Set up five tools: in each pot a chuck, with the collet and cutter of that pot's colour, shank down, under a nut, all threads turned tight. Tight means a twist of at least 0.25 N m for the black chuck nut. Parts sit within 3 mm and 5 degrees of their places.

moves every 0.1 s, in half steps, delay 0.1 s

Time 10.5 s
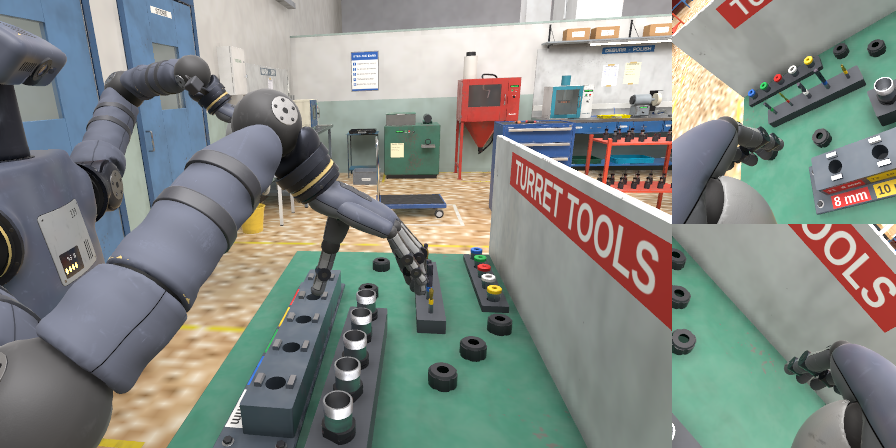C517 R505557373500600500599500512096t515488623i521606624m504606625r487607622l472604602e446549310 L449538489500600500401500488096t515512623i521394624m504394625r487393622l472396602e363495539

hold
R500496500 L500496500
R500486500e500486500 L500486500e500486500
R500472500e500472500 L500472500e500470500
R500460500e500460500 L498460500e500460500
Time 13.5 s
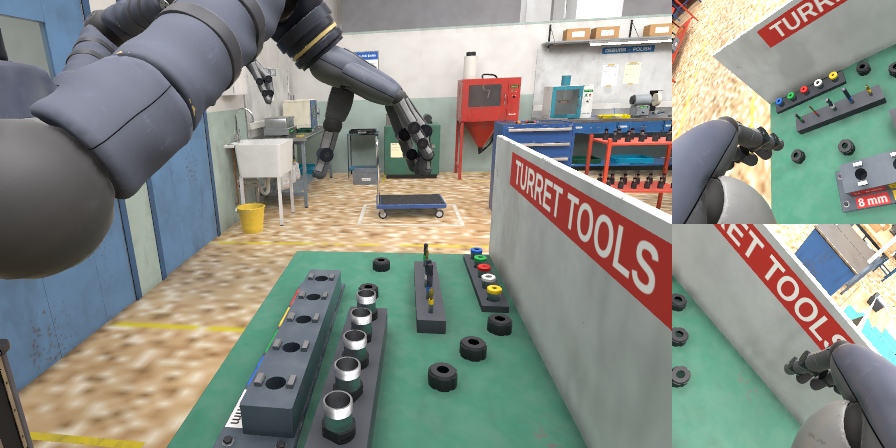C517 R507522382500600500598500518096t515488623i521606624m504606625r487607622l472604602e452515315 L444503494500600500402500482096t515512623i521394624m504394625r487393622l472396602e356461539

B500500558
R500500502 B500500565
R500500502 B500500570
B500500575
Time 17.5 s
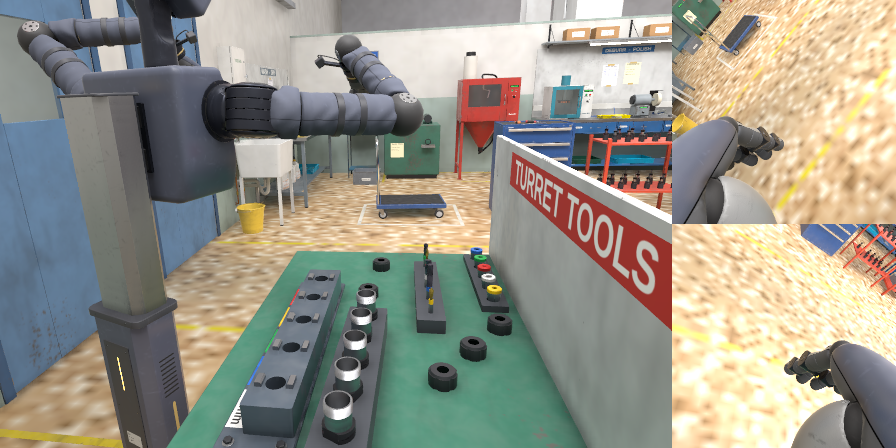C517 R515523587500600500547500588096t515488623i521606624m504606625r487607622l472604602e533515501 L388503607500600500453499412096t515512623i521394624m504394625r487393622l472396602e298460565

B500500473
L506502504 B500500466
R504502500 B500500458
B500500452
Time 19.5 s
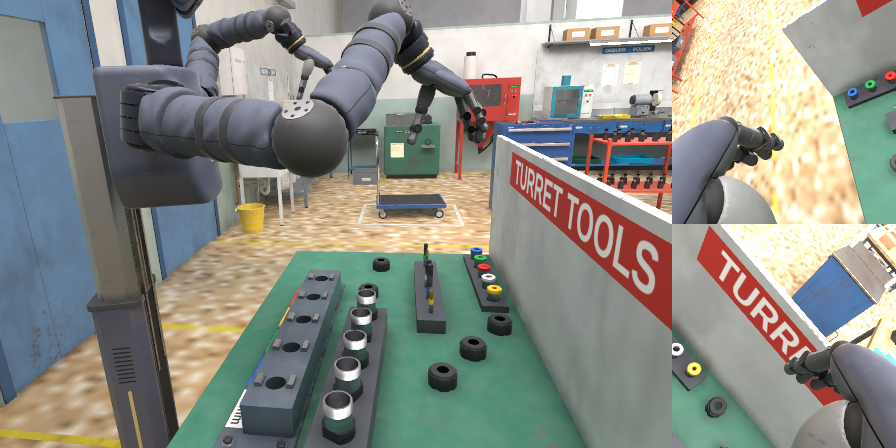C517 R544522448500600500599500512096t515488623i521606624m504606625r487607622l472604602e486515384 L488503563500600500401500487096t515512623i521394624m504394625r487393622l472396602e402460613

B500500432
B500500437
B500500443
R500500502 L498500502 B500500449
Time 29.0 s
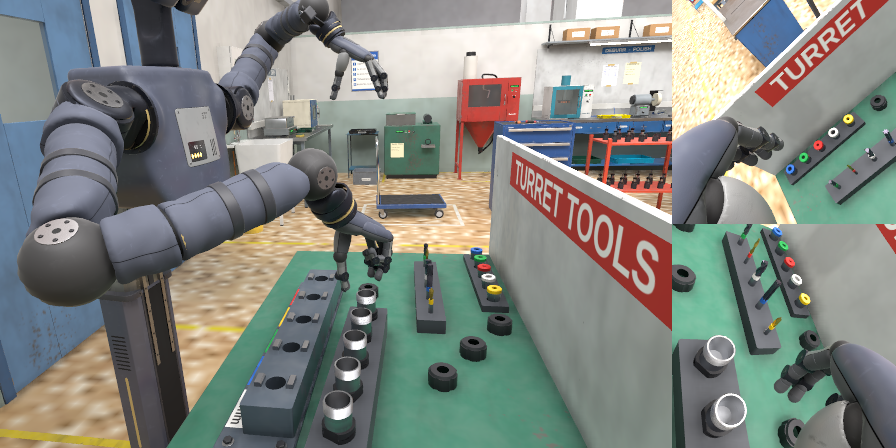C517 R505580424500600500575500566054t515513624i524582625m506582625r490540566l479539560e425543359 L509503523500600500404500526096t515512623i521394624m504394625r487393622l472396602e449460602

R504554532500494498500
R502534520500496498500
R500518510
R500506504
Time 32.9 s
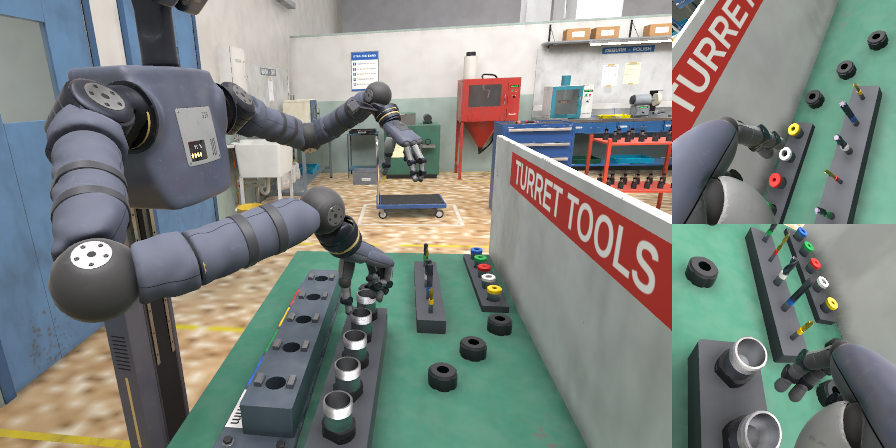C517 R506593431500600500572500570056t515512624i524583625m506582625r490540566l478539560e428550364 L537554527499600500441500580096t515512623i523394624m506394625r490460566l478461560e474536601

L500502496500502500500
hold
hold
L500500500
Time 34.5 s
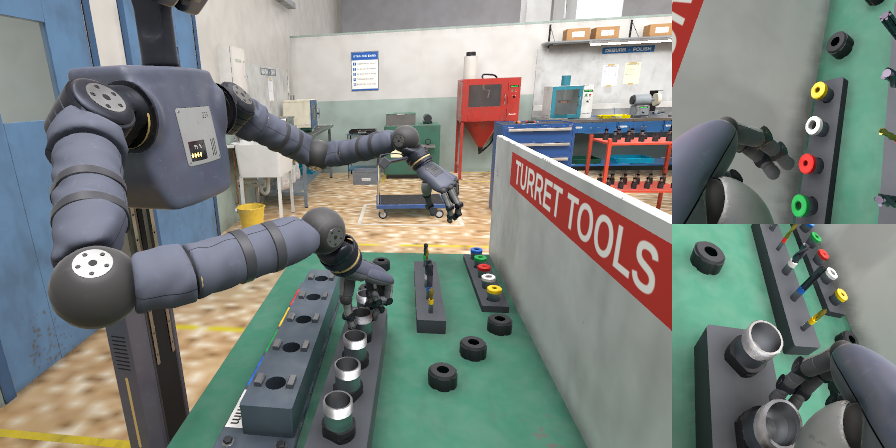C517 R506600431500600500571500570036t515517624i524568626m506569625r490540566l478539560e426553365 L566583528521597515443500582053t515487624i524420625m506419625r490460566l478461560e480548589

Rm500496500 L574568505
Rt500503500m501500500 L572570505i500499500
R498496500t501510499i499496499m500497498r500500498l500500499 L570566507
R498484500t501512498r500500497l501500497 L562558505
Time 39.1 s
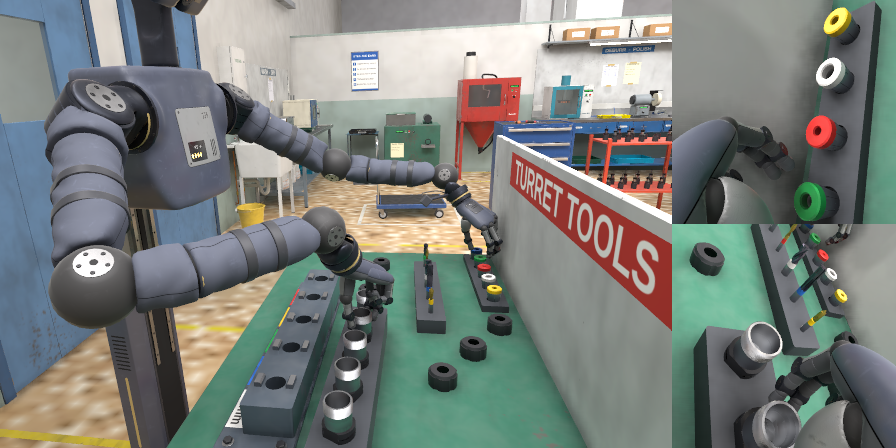C517 R506600431500600500571500570035t515516625i524566626m506565626r490540566l479539560e426552365 L592607530521597514443500583051t515486624i524421625m507420625r490460566l478461560e494551564

R498498498t501524495i498492497m500492495r500500497l500500497
R498488498t502529493i498489497m499488495l501500497
R500472500t502527494i498488497m499487495r500500497
R502442502t502526493i498486496m499486494r500500497l501501497
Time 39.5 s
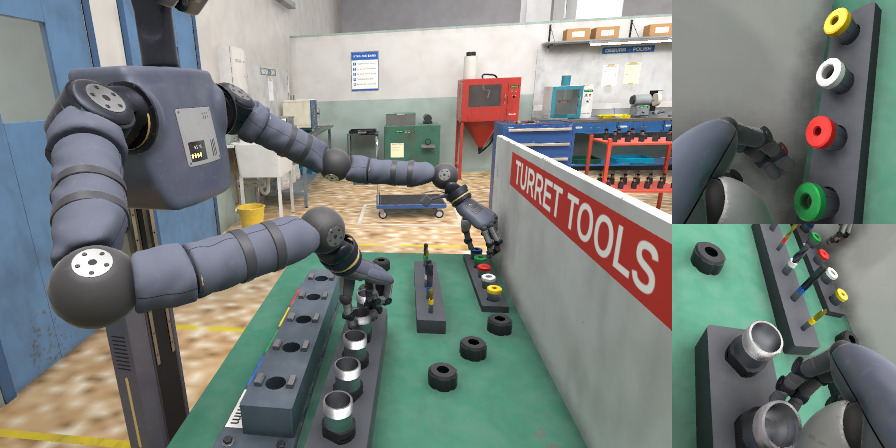C517 R506600430500600500571500570032t515519624i524566625m506565625r490540563l479539557e426552365 L592607530521597514443500583051t515486624i524421625m507420625r490460566l478461560e494552564

R500420502m500485494
R496412502m500486494r500500497
R490422506r500501497l500500498
R472448516500498500500
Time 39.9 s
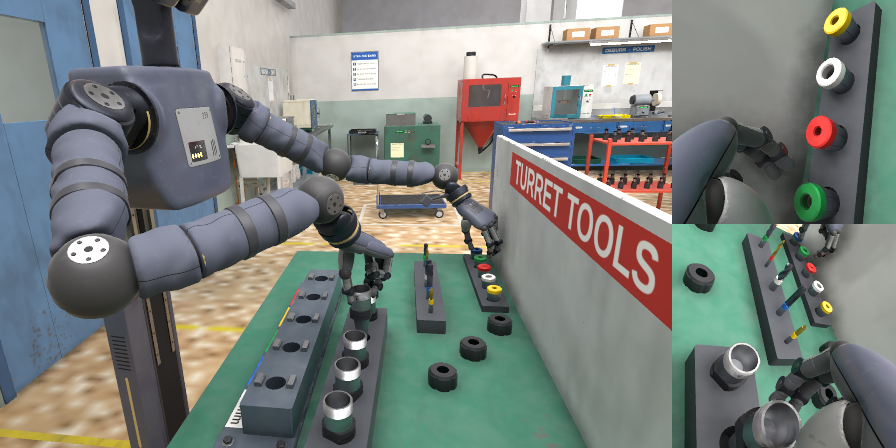C517 R506586431500600500571500570031t515519624i524566625m506565625r490540560l479540554e428547363 L592607530521597514444500583051t515486624i524421625m507420625r490460566l478461560e494551564

R448476526500496502500r500501497l500500498
R424492539500496502500
R412498547500496500500
R412502547500496500500r499501499l500501499
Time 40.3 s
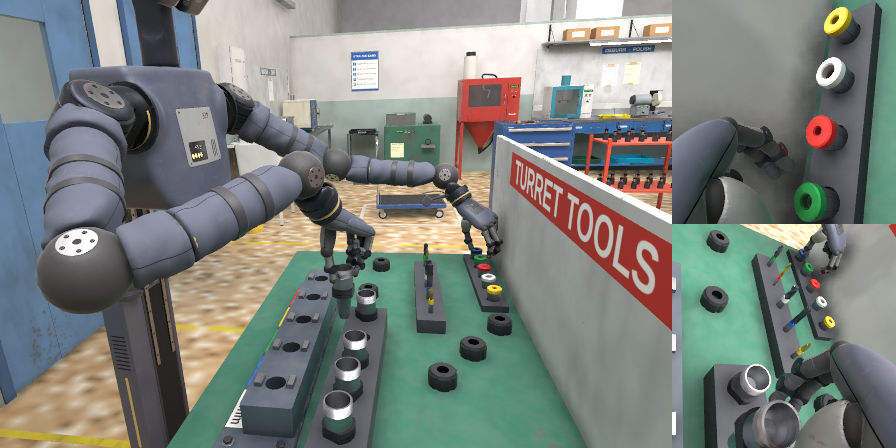C517 R496579436500600500570500571031t515519624i524566625m506565625r490541557l479540552e426546361 L592607530521597514443500583051t515486624i524421625m507420625r490460566l478461560e494551564

R422502543500496500500
R446502530
R468504518500498502500
R486504508
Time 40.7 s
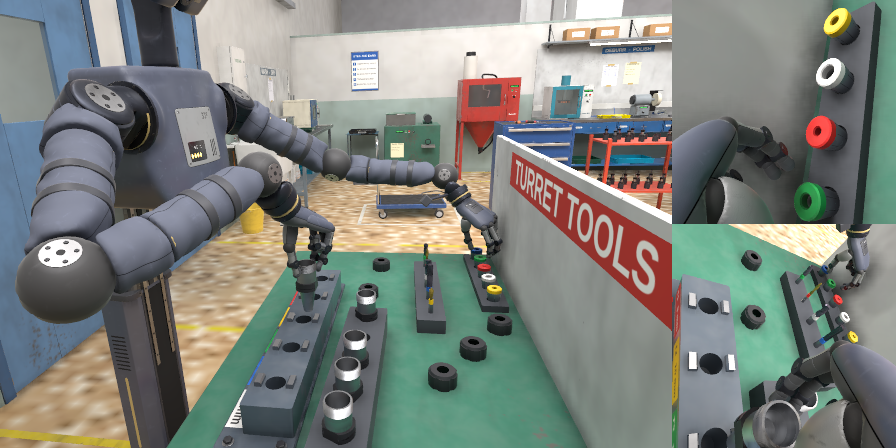C517 R480580445501600500568500573031t516519624i524566625m506565625r490542556l478541551e421548361 L591607530521597514444500583051t515486624i524421625m507420625r490460566l478461560e494551564

R494500502
hold
hold
R500506500500498500500t500526494r500501499l500501499
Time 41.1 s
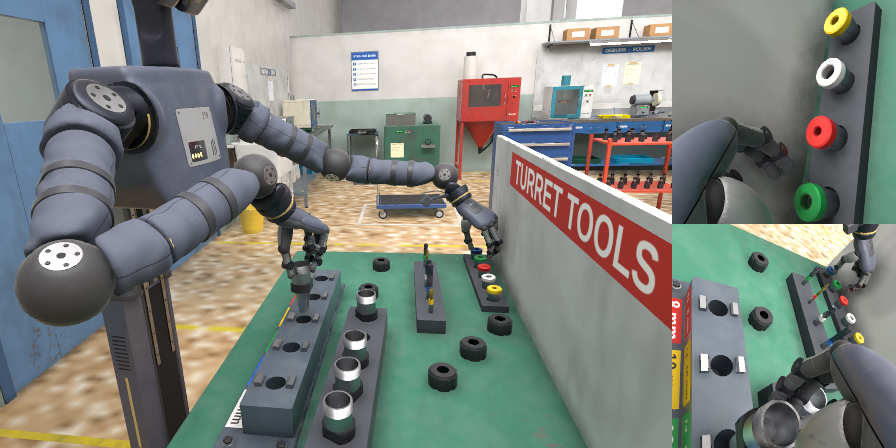C517 R478581446500600500568500573031t516519624i524566625m506565625r490542556l478541551e421549361 L592607530521597514444500583051t515486624i524421625m507420625r490460566l478461560e494551564

R502516500
R500530500e492504500
R500538500
R498542500
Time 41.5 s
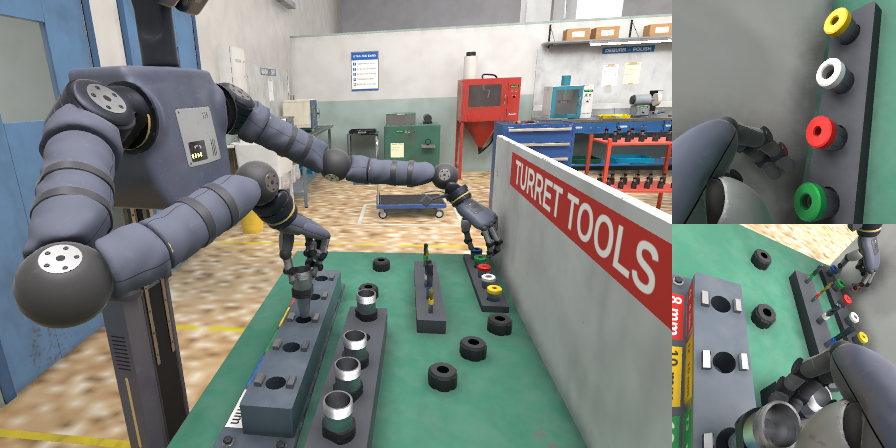C517 R478585446500600500567500574031t514519625i524566625m506565625r490543555l478542550e420550361 L592607530521597514444500583051t515486624i524421625m507420625r490460566l478461560e494551564

R498540500
R498534502t503527493m500487495
R500526500
R500518500
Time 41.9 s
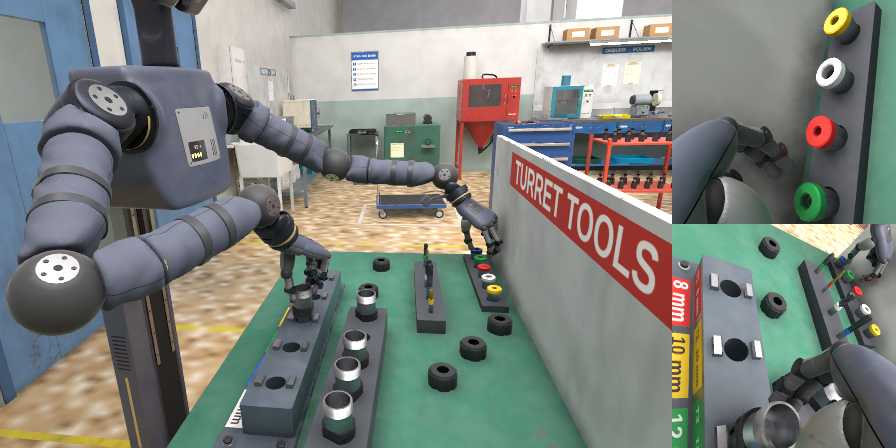C517 R478594445499600500567500574031t514519625i524566625m506565626r490543555l478542550e417552362 L592607530521597514443500583051t515486624i524421625m507420625r490460566l478461560e494551564

R500512500
R500508500
R500506500
R500502500
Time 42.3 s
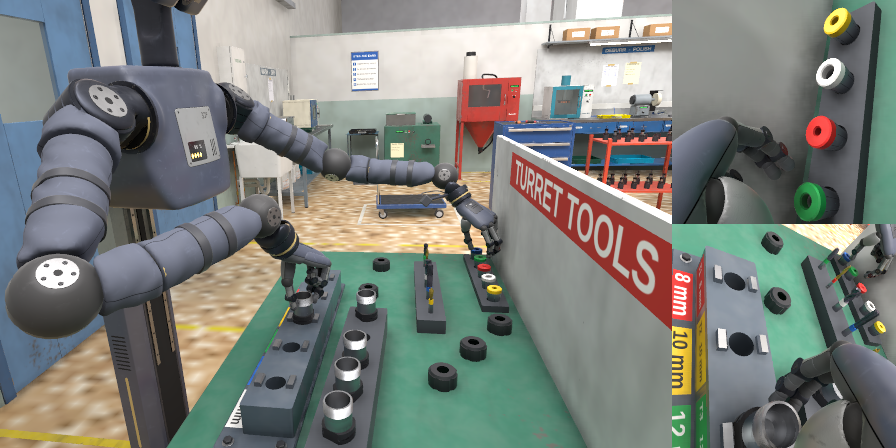C517 R478598445500600500567500574031t515519625i524566625m506565626r490543555l478542550e416554362 L591607530521597514444500583051t515486624i524421625m507420625r490460566l478461560e494551564

R500502500
hold
hold
R500502500t501514497i499494498m500493497 L504510498t500495500i500505500m500505500
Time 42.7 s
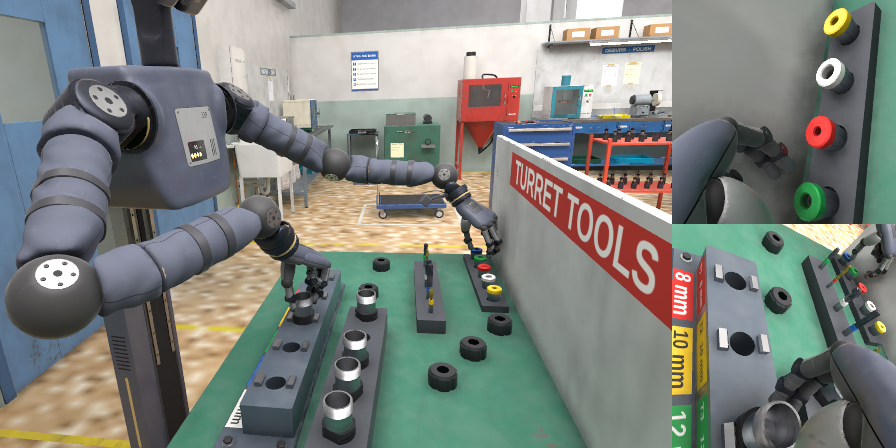C517 R478598446500600500567500574031t515519625i524566625m506564626r490543555l478542550e416554362 L591607530521597514444500583051t515486624i524421625m507420625r490460566l478461560e494551564

Rt500499500i500499500m500499500 L504520498
R500500500t500499500i500502500m500501500 L504528498t500495500i500505500m500505500
R500498500t500498500i500503500m500503500 L502530498t500496500i500505500m500505500
R500496498t500497500i500504500m500504500 L502522498t500496500i500505500m500505500
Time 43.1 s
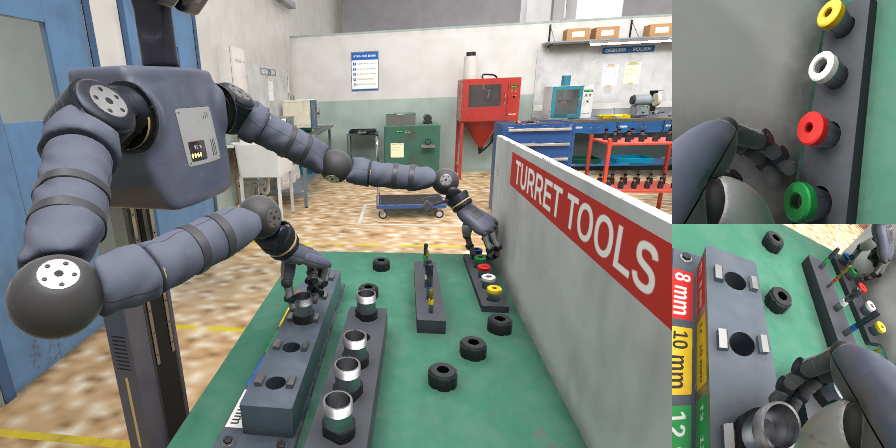C517 R478598446500600500567500574035t515516625i524567625m506566626r490543555l478542550e416554362 L592612530521597514444500583041t515481624i524426625m507426625r490460566l478461560e495552562

R500490500t500494500i500509500m500512500r500499502l500499501 L500514500t500496500i500505500m500505500
R500476500t500491500i500513500m500516500r500498506l501498505 L500506500t500496500i500505500m500505500
R500462498t500496500i500511500m500512500r500499505l500499504 Lt500501500i500505500m500505500
R504460486t500500499r500499503l501498506 Li500505500m500505500
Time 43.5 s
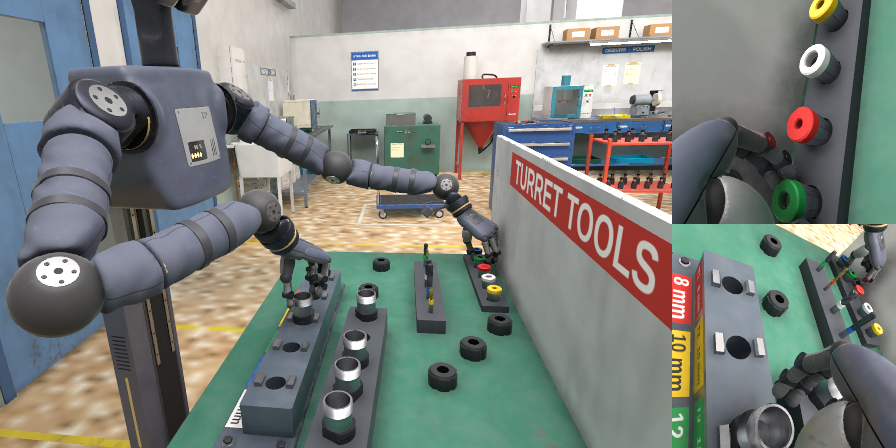C517 R478595446500600500567500574055t515509625i524578625m506579626r490541559l478540553e417553362 L592615530521597514444500583031t515478625i524432625m507432625r490460566l478461560e495553560

R512468472t500503500r500499505 Li500505500m500505500
R522484448500502500500t500502500m500500499r500499505l501499504 Li500501500m500505500
R527498424 Lm500505500
R533504410500502500500 Lm500503500
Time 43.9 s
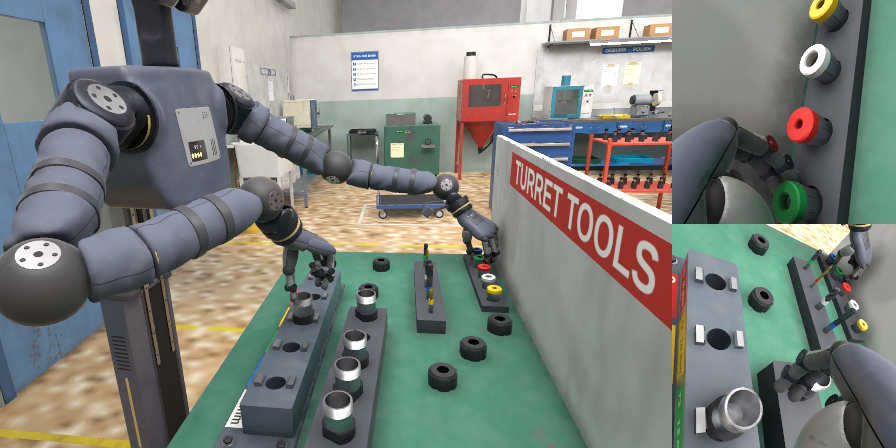C517 R481589437500600500568500573056t515511625i524582625m506582625r490540565l479539559e416548359 L592615530521597514444500583029t515480625i524436626m507438626r490460566l478461560e495553560

R535506404500504500500 L498498500t500491499i499505499m499503498r500499499l501499499
R537506404 L500488500t501485497i499507498m499504497r500500497l501500497
R537506404500502500500 L500472500t500489498l501500497
R537504404500502498500 L498448500t500489498m500505498r500500497l501500497
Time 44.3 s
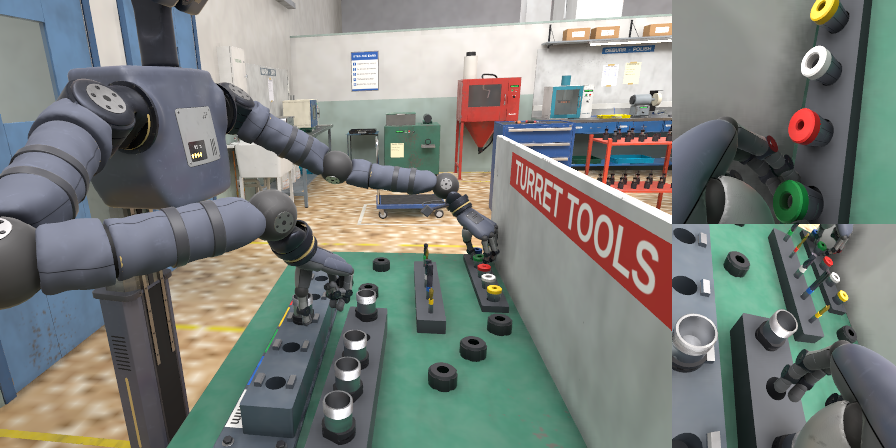C517 R489591417500600500569500572056t515511625i524582625m506582625r490540565l479539559e409540354 L592613530521597514443500582025t515478624i524437625m506439625r490460564l479461558e495553560

R535504404500504498500 L492434496t500487497i499507498m500506498r500500497l501500497
R531504414 L476438482500502500500t501485497i499508498r500500497
R527506426500502500500 L456454466500506500500t501483496i499509497m500507497r500500497l500500498
R520506448 L434464451500510500500t502482496i498510497m500508497r500499497l500500498
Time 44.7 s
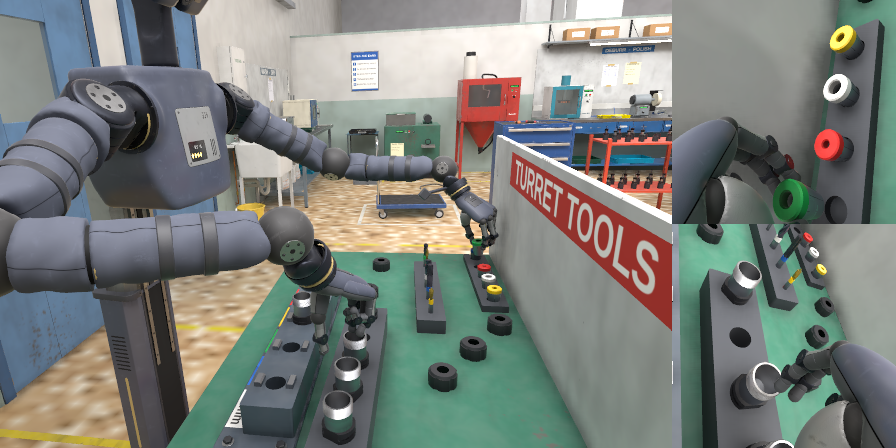C517 R497592397500600500571499571056t515511625i524582625m506582625r490540565l479539559e407536352 L589601527522597514444500583024t515477624i524437625m506439625r490460560l479461555e493551566

R512504468 L422466443500510500500t502481495i498511496l500500498
L413466439500510502500i498511497r500499498l500499498
L413466437500512502500
R498500500 L413466437500512500500
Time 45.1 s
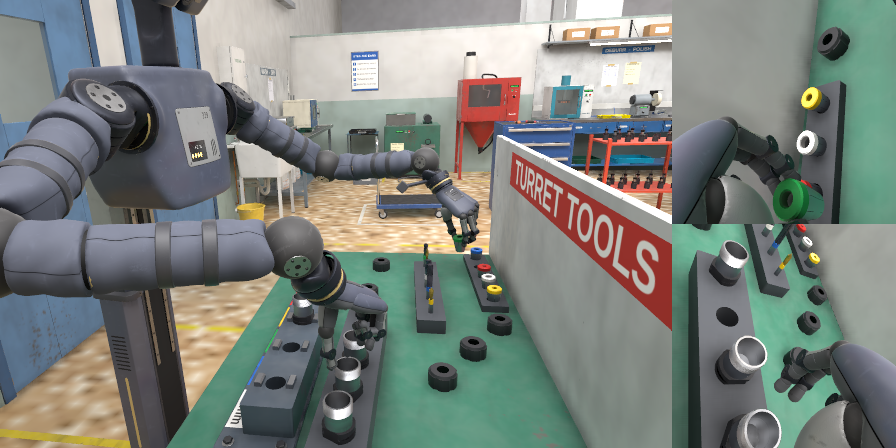C517 R499592391500600501571500570056t515511625i524582625m506582625r490540565l479539559e408536352 L572594515523597513451500587023t515476624i524437625m506440625r491459558l479460552e487554575

L413468437500512500500r499499499l500499499
L415468437498512502500
L415470437498512502500
L413476437500512502500r500498499l500499499
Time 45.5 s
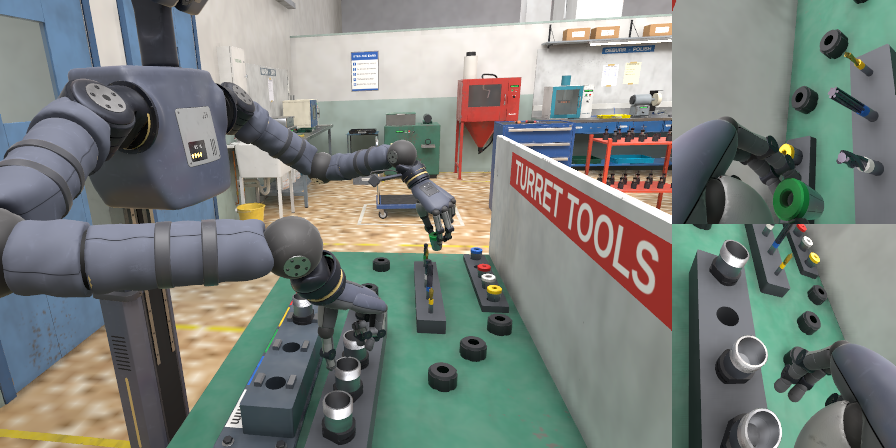C517 R499593391500600500571500570056t515511625i524582625m506582625r490540565l479539559e408536352 L554587502524596511458500591023t515476624i524437626m506440625r490459557l478459552e483556578

L411486435500512502500
L411490433500512500500
L411492433500512500500
L411492435500512500500
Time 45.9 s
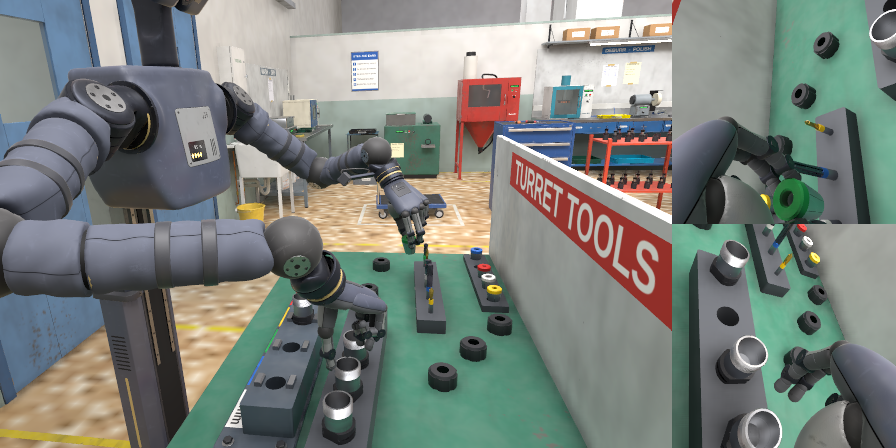C517 R499593391500600500571500570056t515511625i524582625m506582625r490540565l479539559e408536352 L535584487525596509467500594023t515476624i524437626m506440625r490457556l478458551e482559575

L411494437500512502500
L409494435500512502500
L409492435500512500500i497512496
L411492435500512500500
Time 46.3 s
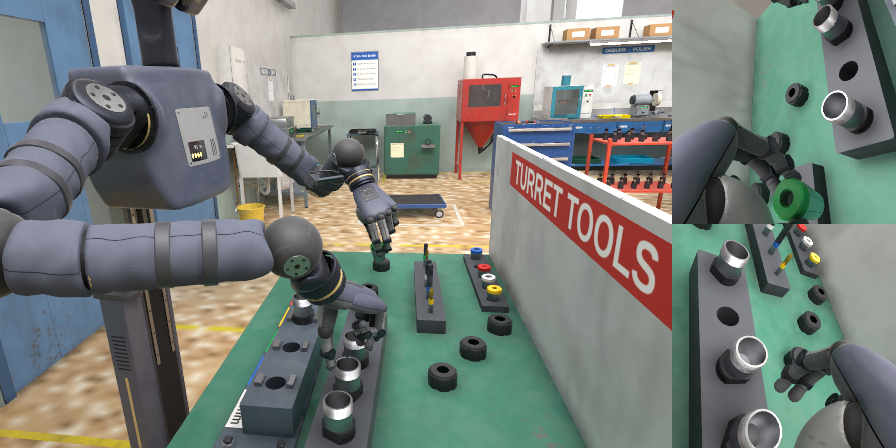C517 R499593391500600500571500570056t515511625i524582625m506582625r490540565l479539559e408536352 L515583473525597507475500597023t515476624i524437626m506440625r490457556l478458551e482564567

L411492435500512502500
L411492435500512502500
L411492437500512500500
L411494437500512500500
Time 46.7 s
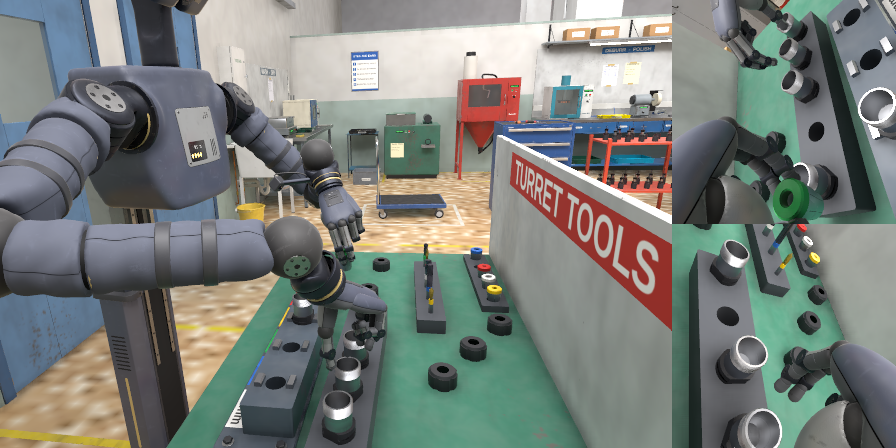C517 R499593391500600500571500570056t515511625i524582625m506582625r490540565l479539559e408536352 L496581459525597505484500599023t515476624i523437626m506440625r490457556l478458551e483569554

L415494439500510500500
L430500449500508500500
L446508460498508500500
L468518478
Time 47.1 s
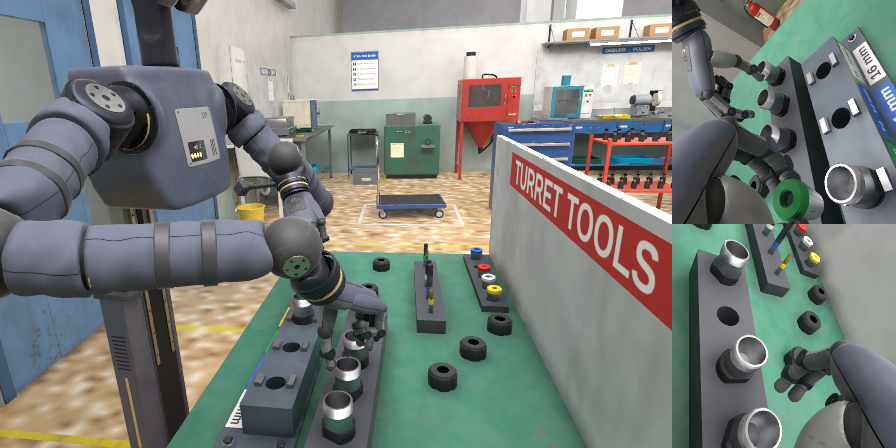C517 R499593391500600500571500570056t515511625i524582625m506582625r490540565l479539559e408536352 L480581447526596503491500600023t515476624i523437626m506440625r490457556l478458551e481573539

L486520492500502502500
L498514500
hold
hold
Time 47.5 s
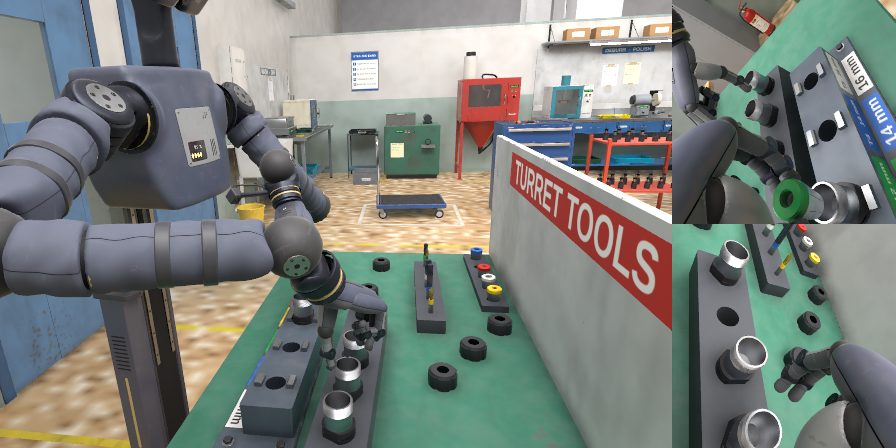C517 R499592391500600500571500570056t515511625i524582625m506582625r490540565l479539559e408536352 L477585445525597502492500600023t515476624i523437626m506440625r490457556l478458551e479574537

hold
L502506500
L506514498
L504522498
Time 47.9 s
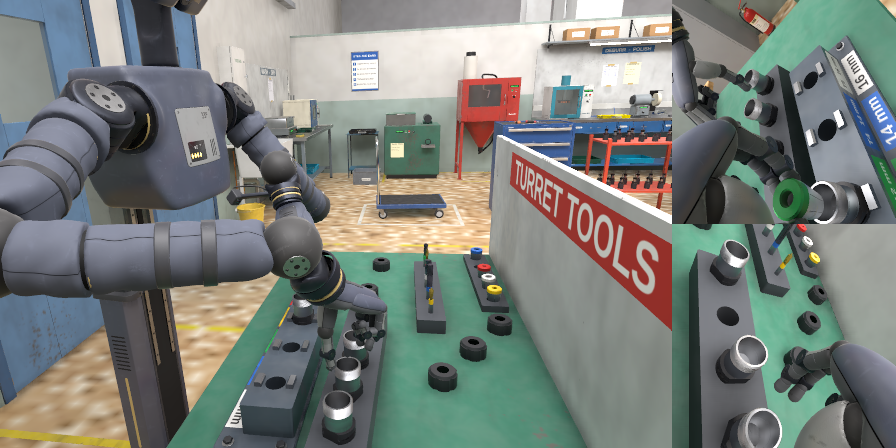C517 R499593391500600500571500570056t515511625i524582625m506582625r490540565l479539559e408536352 L477586445525597502492500600023t515476624i523437626m506440625r490457556l478458551e478574537

L500526500
L498528500
L500526500
L500520500
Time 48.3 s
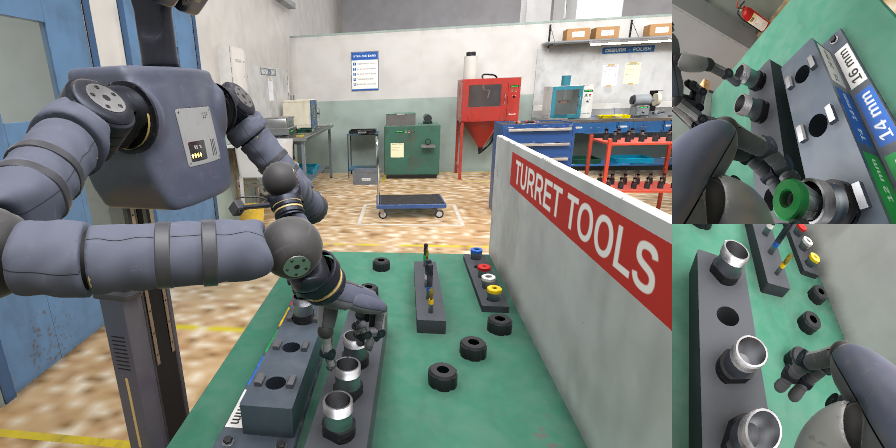C517 R499593391500600500571500570056t515511625i524582625m506582625r490540565l479539559e408536352 L478591444525597502492500600023t515476624i523437626m506440625r490457556l478458551e477576539

L500512502
L500508502
Lm500506497
hold
